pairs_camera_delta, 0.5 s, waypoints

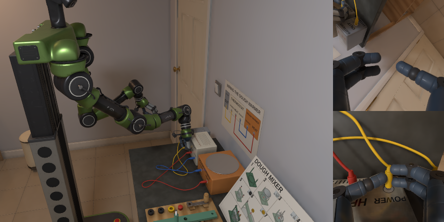R 113 228 1582, -2 84 54, -31 -52 80, 4, tips 0 -10 127, 12 11 130, -12 11 130. L -84 30 1727, 64 73 23, -55 23 81, 23, tips 0 20 129, 12 -20 131, -12 -20 130. Base. Camera 1808, -1 -89 -45

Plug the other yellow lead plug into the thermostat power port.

R: position x=+9 y=-2 z=+1 rotation rx=+0.1 ry=+0.1 rz=-0.1 grip=-4 thumb thumb_x=+0 thumb_y=+9 thumb_z=-5 index index_x=+0 index_y=-8 index_z=-5 middle middle_x=+0 middle_y=-9 middle_z=-4 | L: position x=+0 y=+0 z=+0 grip=+1 thumb thumb_x=+0 thumb_y=+0 thumb_z=-1 index index_x=+0 index_y=-1 index_z=+0 middle middle_x=+0 middle_y=+0 middle_z=+0 | base forward=+0 left=+0 turn_left=+0.0
